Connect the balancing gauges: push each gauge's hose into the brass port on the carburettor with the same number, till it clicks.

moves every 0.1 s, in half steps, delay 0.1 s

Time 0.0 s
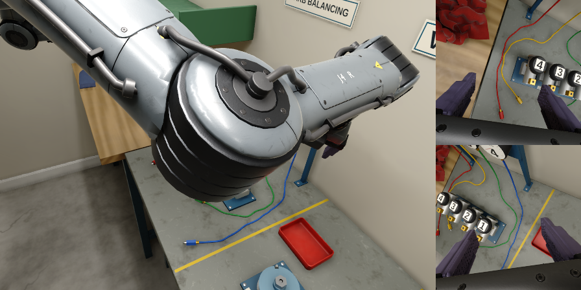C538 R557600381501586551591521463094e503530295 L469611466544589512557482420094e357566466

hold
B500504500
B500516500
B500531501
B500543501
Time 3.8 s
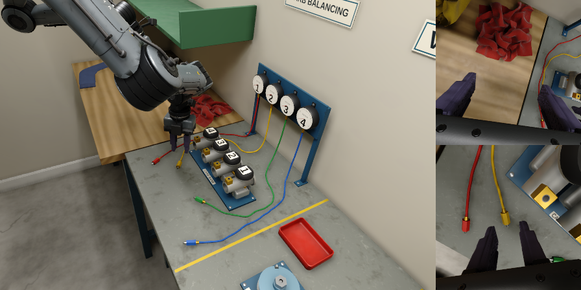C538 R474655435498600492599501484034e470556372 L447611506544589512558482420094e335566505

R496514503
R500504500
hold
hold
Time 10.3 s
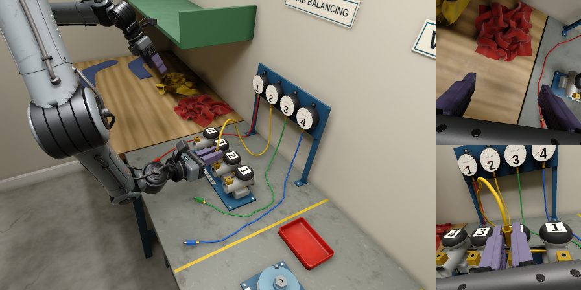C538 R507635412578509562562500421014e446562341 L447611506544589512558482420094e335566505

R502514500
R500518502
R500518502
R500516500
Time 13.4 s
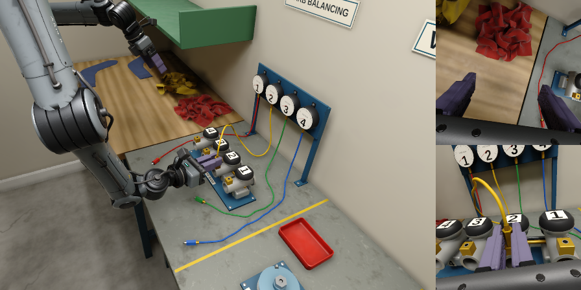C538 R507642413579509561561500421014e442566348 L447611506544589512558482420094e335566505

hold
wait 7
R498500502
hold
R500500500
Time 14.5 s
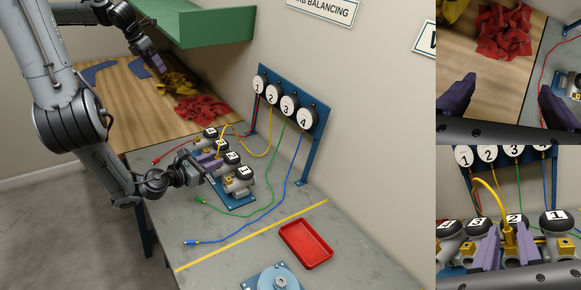C538 R507642413579509561561500421027e442566348 L447611506544589512558482420094e335566505

hold
R500500498500500500507
R498498498500502502500
R495496495501504506500
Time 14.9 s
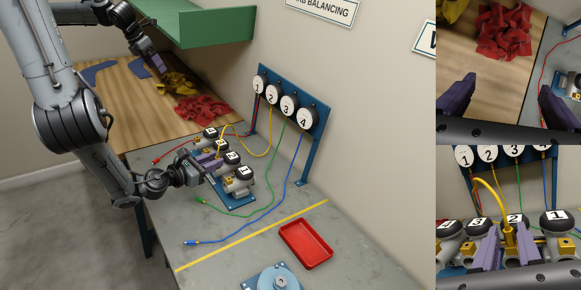C538 R507642413579509561561500421027e442566347 L447611506544589512558482420094e335566505

R492498489500506512500
R488500485498510518500
R486500484497512527500
R486502484498514531500
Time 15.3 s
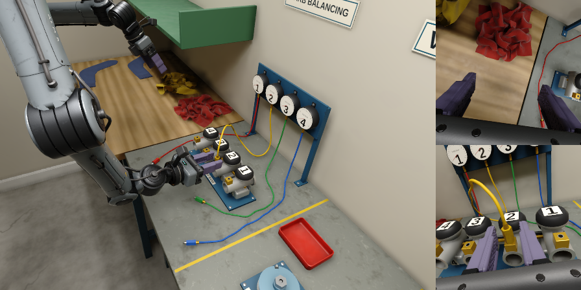C538 R505641410581518556556506417034e445561338 L447611506544589512557482420094e335566505

R490502483498516531500
R488502485498516533500
R488502483496516533500
R489504481496516531500
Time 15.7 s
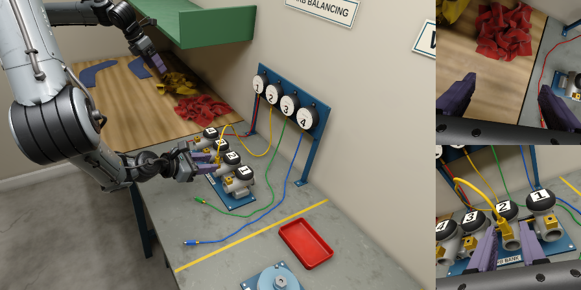C538 R502642407580539546542517411034e447555329 L447611506544589512558482420094e335566505

R490504483498516531500
R491504481498516533500
R493504479498516533500
R493504481498516533500
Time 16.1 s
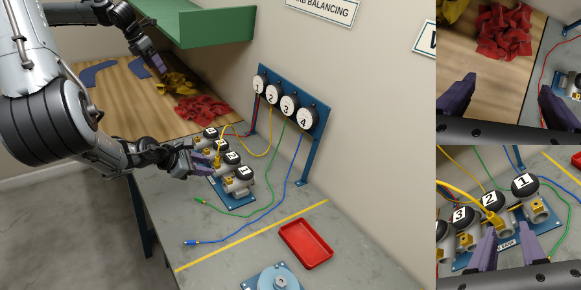C538 R500642402573559535526524406034e450549323 L447611506544589512558482420094e335566505

R493506481498516533500
R495508480498516533500
R498510482498516533500
R500510484496516533500
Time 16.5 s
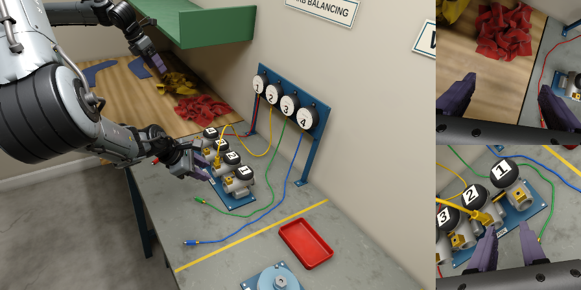C538 R498644398560576526507527404034e454542318 L447611506544589512558482420094e335566505

R500512484496516533500
R498514486498516533500
R498516486498516533500
R500518488496516533500
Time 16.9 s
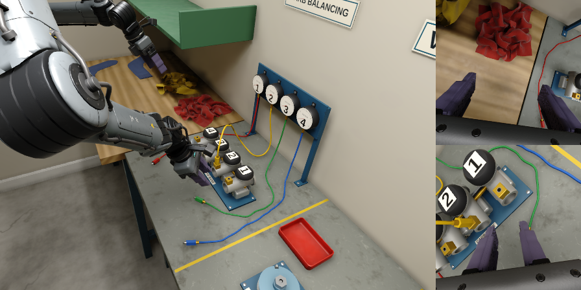C538 R498647395542589518489525404034e457540318 L447611506544589512558482420094e335566505

R499518492496516533500
R497518494498516534500
R495518493498516534500
R497518492496516533500
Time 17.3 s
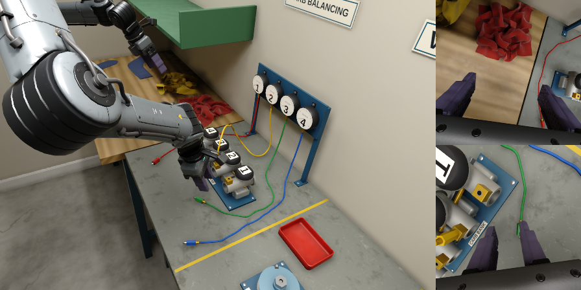C538 R498651393521597512471518406034e460543323 L447611506544589512558482420094e335566505

R496518497496514533500
R494518499498514533500
R494518497498514531500
R494516499497512527500
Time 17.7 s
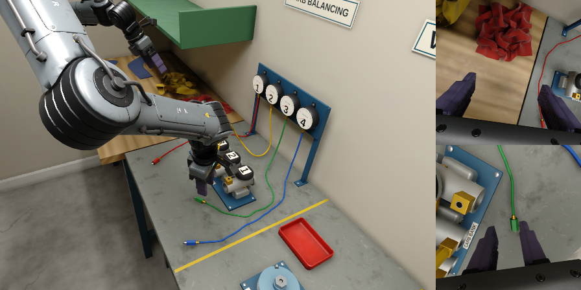C538 R498654392500600510459509409034e462547330 L447611506544589512558482420094e335566505

R496512501498510518500
R498510500497506510500
R498506498499502506500
R500502500
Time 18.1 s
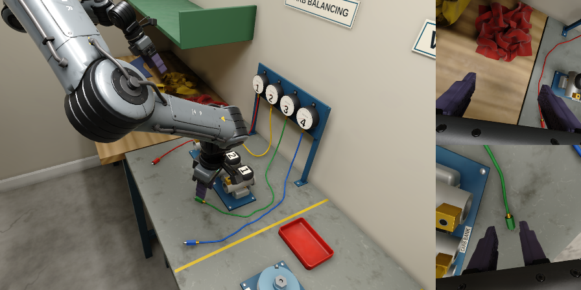C538 R496657392486599509451501413034e465550338 L447611506544589512558482420094e335566505

hold
hold
R498510500
R496524503500498500500
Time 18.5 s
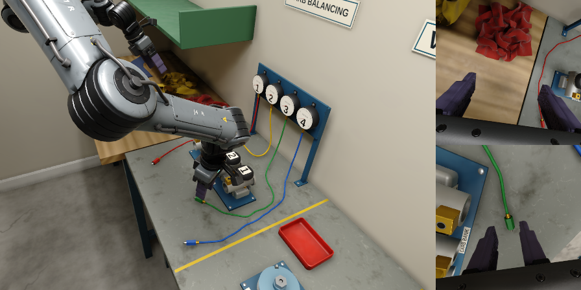C538 R497658392485598509451501413034e465550338 L447611506544589512558482420094e335566505

R492538503498496500500
R492546503498496500500
R492542503
R494530503500498498500
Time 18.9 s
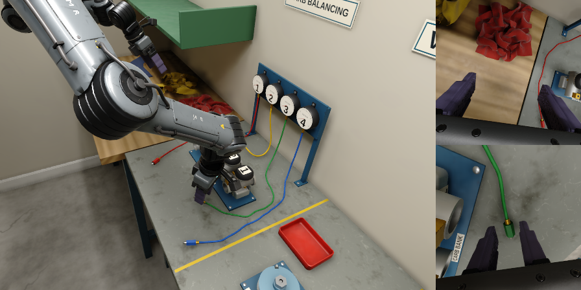C538 R495666392484598508453500412034e465553344 L447611506544589512558482420094e335566505

R498518502
R498510500
hold
R500502500
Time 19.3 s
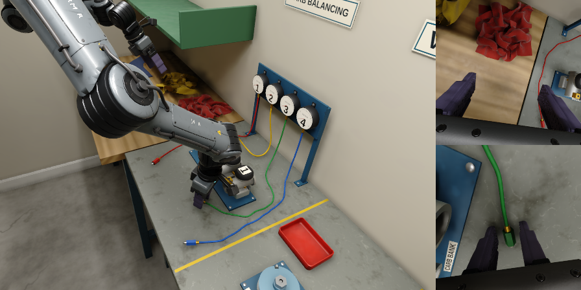C538 R494670393485599508454500411034e464554345 L447611506544589512558482420094e335566505

hold
hold
R500502500500500500466
hold
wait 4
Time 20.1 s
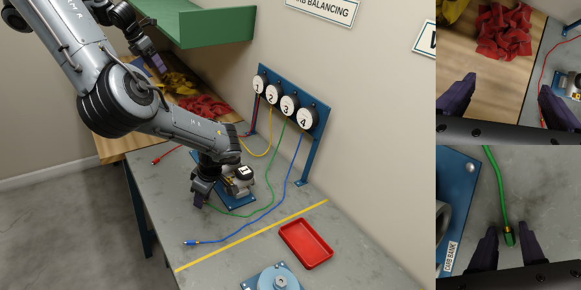C538 R494670393485599508454500411026e465554345 L447611506544589512558482420094e335566505

hold
hold
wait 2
R500494500500498498500
R502482502499496492500
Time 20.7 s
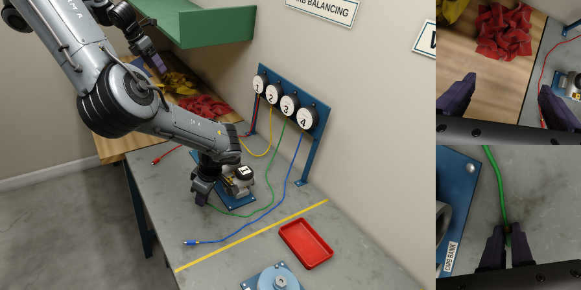C538 R494669393486599508454500411014e464554345 L447611506544589512558482420094e335566505

R504466501500494484500
R506454499501490478500
R506444501500486472500
R507438505500484468500
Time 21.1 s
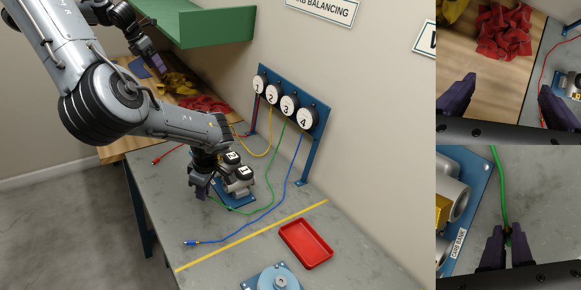C538 R496659393502600507462507408014e462549333 L447611506544589512557482420094e335566505

R507438507502484466500
R507440507502484466500
R505440509502484466500
R506440511502484466500
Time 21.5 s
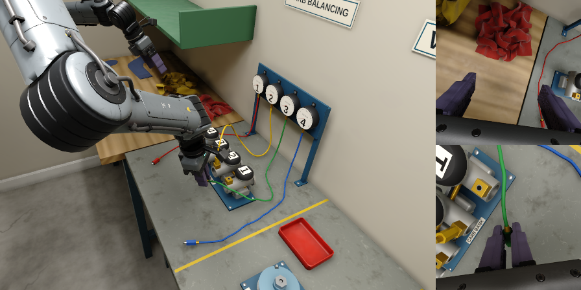C538 R497646395527596509477516404014e461541321 L447611506544589512557482420094e335566505

R506440513500484466500
R506440517502484466500
R505440522502484466500
R503440524502484466500
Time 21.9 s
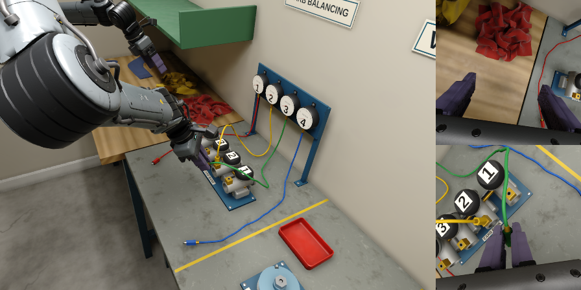C538 R498632398549586514494520402014e461534316 L447611506544589512558482420094e335566505

R504442528502484466500
R504444530501486464500
R503448536501486464500
R499454542499484464500
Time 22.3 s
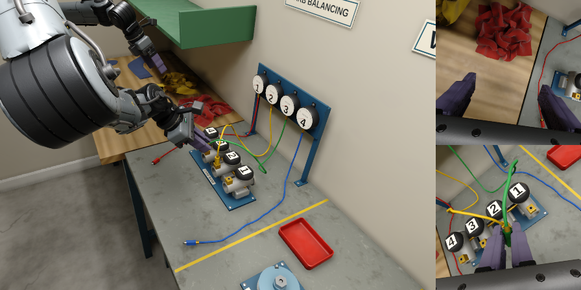C538 R498620405567571522511520403014e461538319 L447611506544589512558482420094e335566505

R501464550499484464500
R499478555501484464500
R497494555501484464500
R497508553501484464500
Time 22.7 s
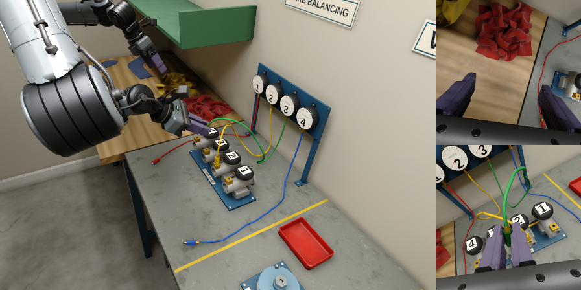C538 R498615416580551531527515405014e457550329 L447611506544589512558482420094e335566505

R500524548501484464500e457552542
R501536540502484466500e444550538
R498548531500486470500e455542542
R499554524500486472500
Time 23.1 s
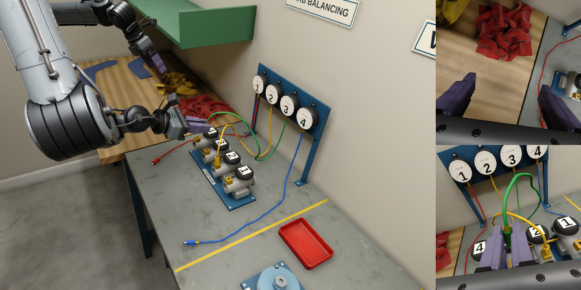C538 R497622425587528541541506409014e447560338 L447611506544589512558482420094e335566505

R503556520501488478500
R504556514500492486500
R503546508499496492500
R503532504
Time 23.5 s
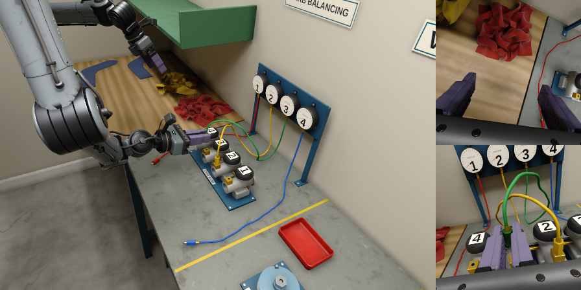C538 R498634429587516547547500412014e442567349 L447611506544589512558482420094e335566505

R502516500
R500504500
hold
hold
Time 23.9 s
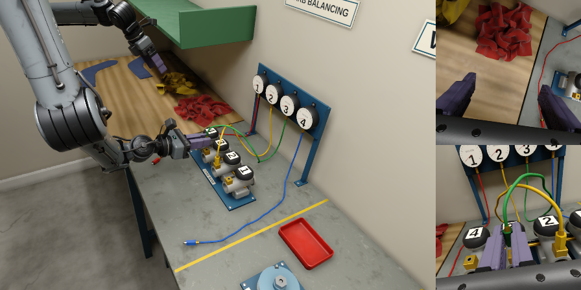C538 R498636429587517547547500412014e441567351 L447611506544589512558482420094e335566505

hold
hold
R500506500
R500510500
R500512500
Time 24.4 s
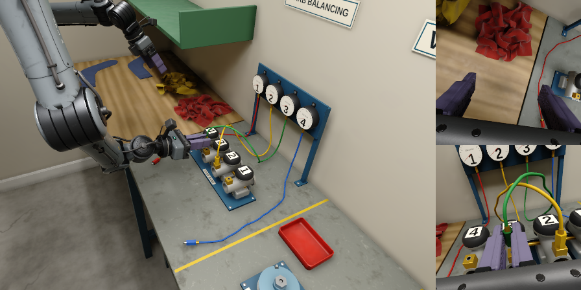C538 R498637429587517547547500412014e440568352 L447611506544589512558482420094e335566505

R500514498
R500512500
R500512500
R500510500
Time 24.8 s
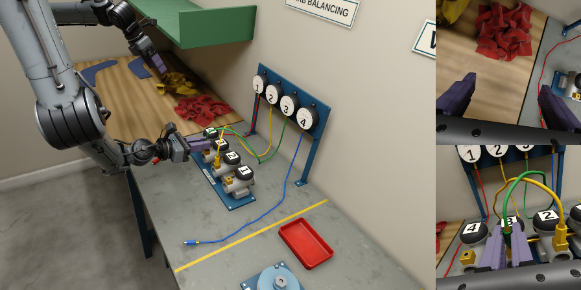C538 R498639429587516547547500412014e439569354 L447611506544589512558482420094e335566505

R500510500
R500510500
hold
hold
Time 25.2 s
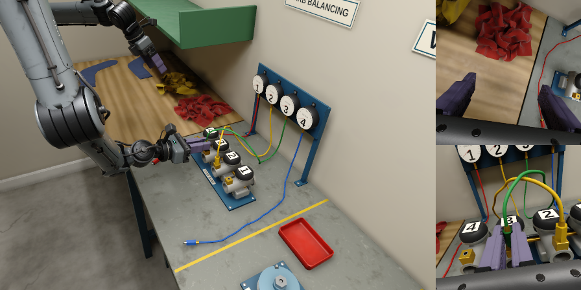C538 R498640429587516547547500412014e438569355 L447611506544589512558482420094e335566505

R496516499496500503500
R491522495495500505500
R487530494495500509500
R483536492493498509500
R481536492491498509500
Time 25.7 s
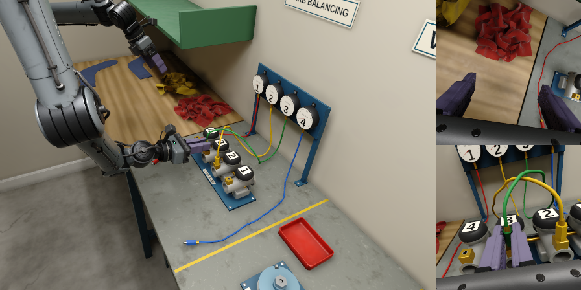C538 R498640429587515547547500412014e437569356 L447611506544589512558482420094e335566505

hold
hold
hold
R487520494495500509500
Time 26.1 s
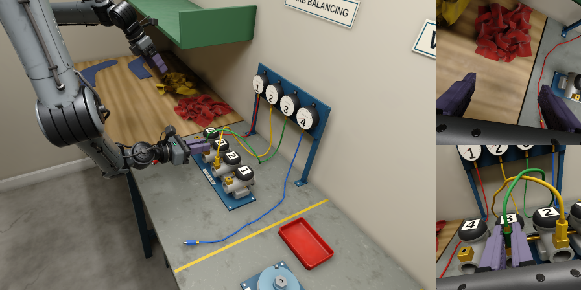C538 R498641429587515547547499412014e437570356 L448611506544589512557482420094e335566505

R491512495497500506500
R496502499498500502500
R500496500500502500500
R502494500
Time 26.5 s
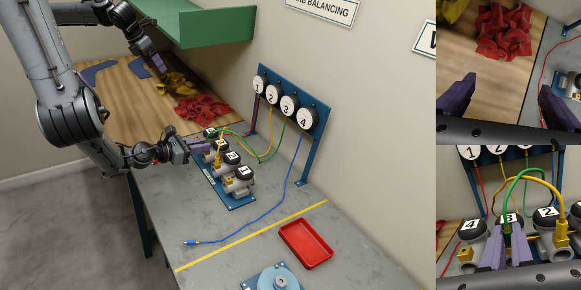C538 R498641429587516546547499412014e437570356 L447611506544589512557482420094e335566505

hold
hold
R500500500500500500500
hold
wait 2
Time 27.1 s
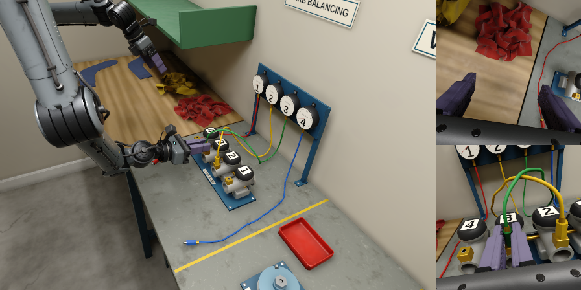C538 R498641429587516546547499412014e438569356 L447611506544589512558482420094e335566505

hold
hold
hold
hold
R500500500500500500513
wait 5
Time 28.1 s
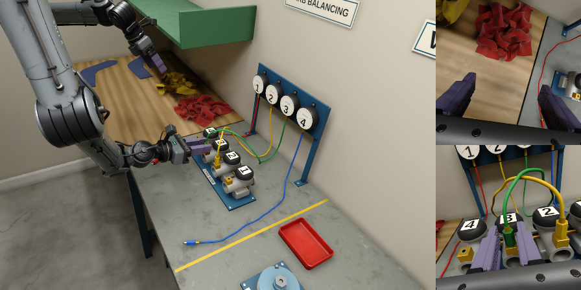C538 R498641429587516546547499412027e438569356 L447611506544589512558482420094e335566505

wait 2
R494496497498500500507
R485492494496498503500
R477496493493496509500
R471500494488496514500
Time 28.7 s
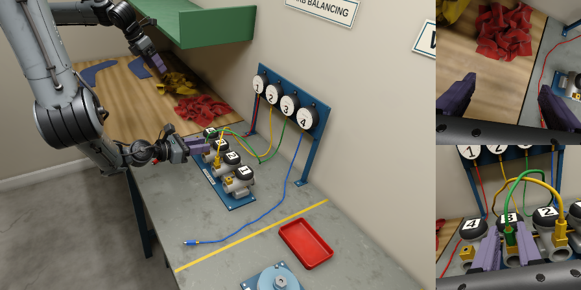C538 R496640428587519546547498412033e439568351 L447611506544589512558482420094e335566505

R467500494482494520500
R463502497479492525500
R464502499477492525500
R460504505477490525500
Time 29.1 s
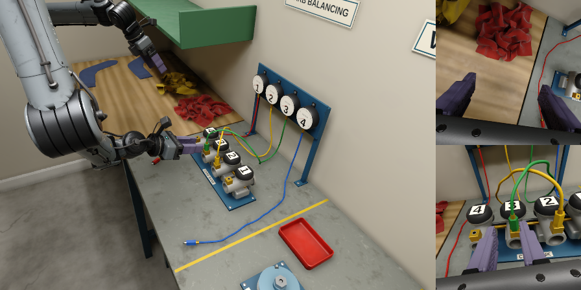C538 R488640427580539546552494415034e444563341 L447611505544589512557482420094e335566505

R463506507477490527500
R465506507475492527500
R465506509475492525500
R463508513477492525500
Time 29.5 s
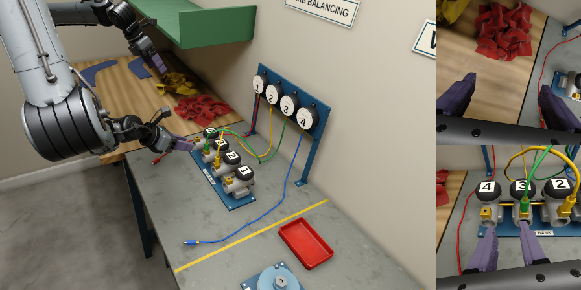C538 R481641428568560542558491419034e447560337 L447611506544589512558482420094e335566505

R465510513477492527500
R465510513477492527500
R466510515477492527500
R464510517477490527500
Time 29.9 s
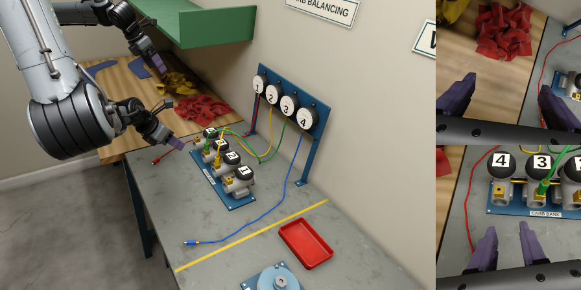C538 R473643431551579534565489425034e450558336 L447611506544589512558482420094e335566505

R466512517475490527500
R468514514475492527500
R468514514475492527500
R468516514475492527500
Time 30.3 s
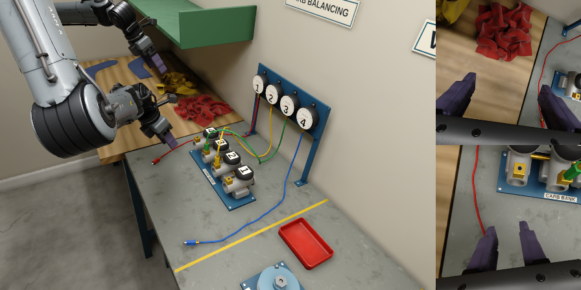C538 R465646435529594519573491432034e445562341 L447611506544589512558482420094e335566505

R470518514477490527500
R469520512477490527500
R473522510475492525500
R477526511475492525500
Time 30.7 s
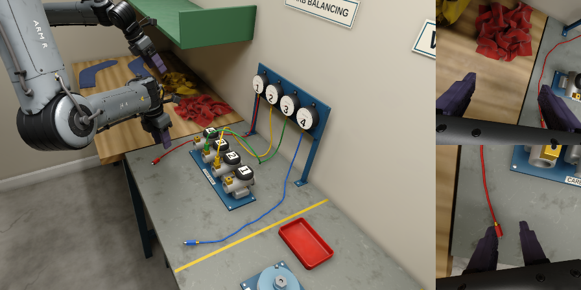C538 R458651438509600502579495439034e430571357 L447611506544589512558482420094e335566505

R481526509481492523500
R485524506484494518500
R490520501487496512500
R496512503493498507500
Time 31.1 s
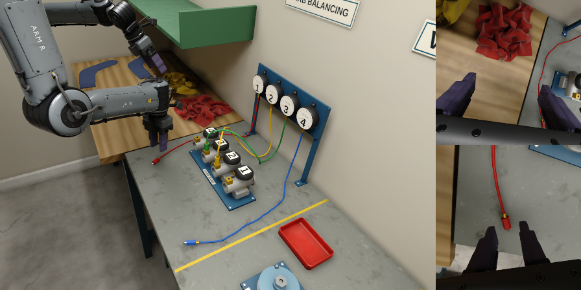C538 R454656439493599488582499443034e426573371 L447611506544589512558482420094e335566505

R498506500
hold
hold
hold
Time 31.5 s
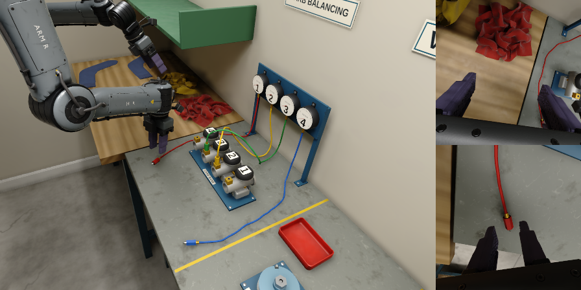C538 R454657439491599486583499444034e426573372 L447611506544589512558482420094e335566505

hold
R500510500
R498522498500498500500
R495536495e514498500
R495546495500498502500e517498504
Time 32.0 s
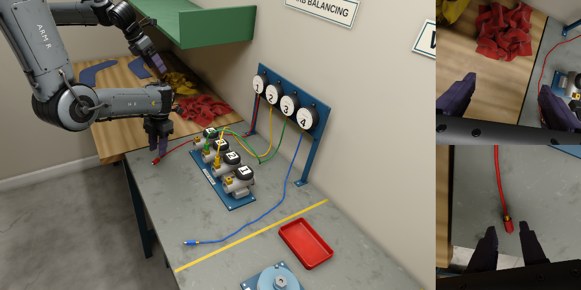C538 R453662439491599486583499444034e428573372 L447611506544589512558482420094e335566505

R495542495e517498506
R497530496
R497518496500500500500
R498508498
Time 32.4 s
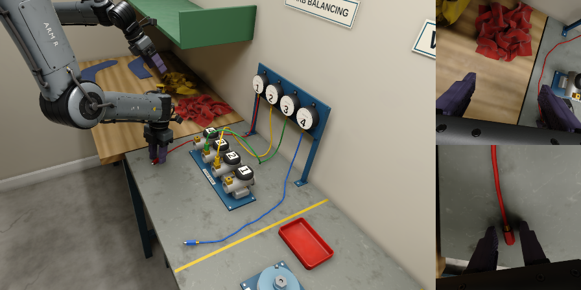C538 R452669438490599486583500445034e431573373 L447611506544589512558482420094e335566505

R500504500
hold
hold
R500500500500500500466
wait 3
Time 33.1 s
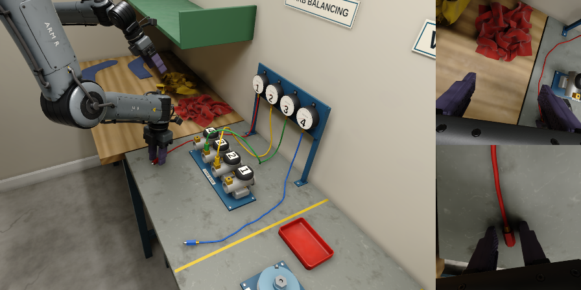C538 R452670438491599486583500445034e431573374 L447611506544589512558482420094e335566505

hold
hold
hold
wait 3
R502490500502500498500
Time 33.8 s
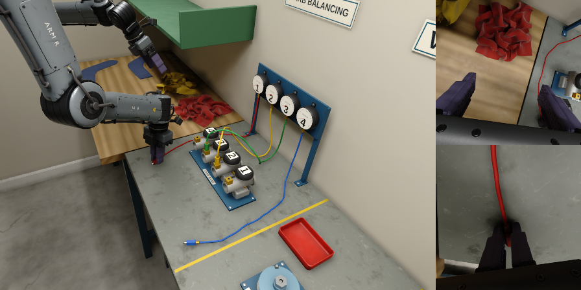C538 R452670438490599486583500445014e431573374 L447611506544589512558482420094e335566505

R502476502505500495500
R504458499509502491500
R508442497514504486500
R514426496520504483500
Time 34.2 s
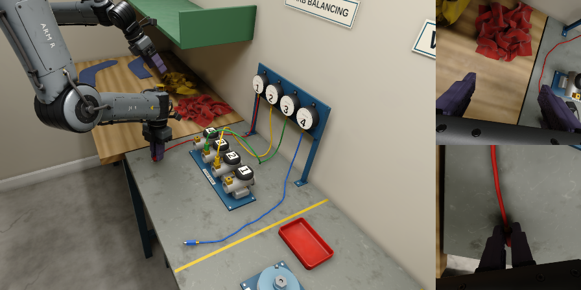C538 R453662438496600491583498444014e429572365 L447611506544589512557482420094e335566505

R518418496523504479500
R521414493525506477500e514478409
R525414489525506477500
R528418486525506477500
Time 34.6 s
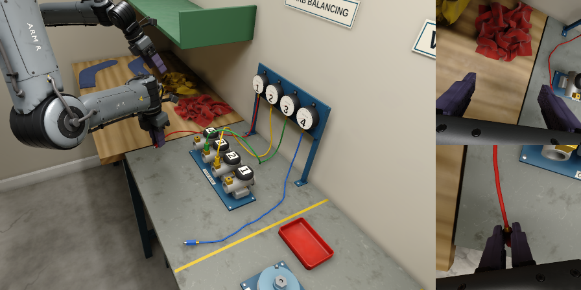C538 R457644437512599509580495440014e432567345 L447611506544589512557482420094e335566505

R536420481527504476500
R541424476527504476500e582428419
R544428470527506476500
R550434467527506476500
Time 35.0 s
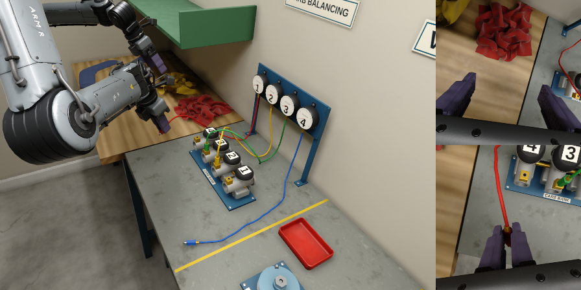C538 R465626432530591527577494436014e450552327 L447611506544589512558482420094e335566505

R559438460525506477500
R561446456525506477500
R565456455527506476500
R568466453527506474500
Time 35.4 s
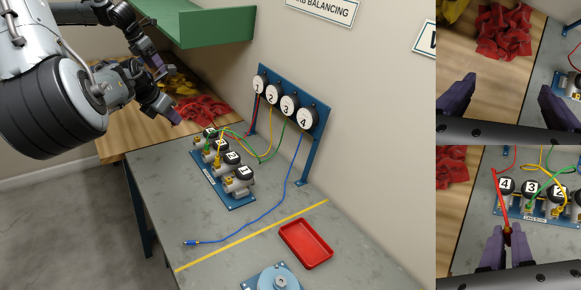C538 R477613423547577543572494431014e456537315 L447611506544589512557482420094e335566505

R570474449525506475500
R570488449525506475500
R570500449527506476500
R568510451527506476500
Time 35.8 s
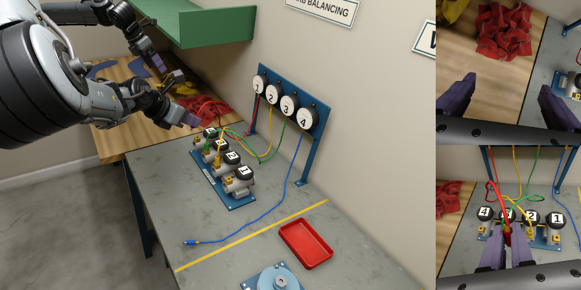C538 R493609412562557554568495427014e456529309 L447611506544589512557482420094e335566505

R564522451525506477500
R559536458525506477500
R554548463525506477500
R544560470522504481500
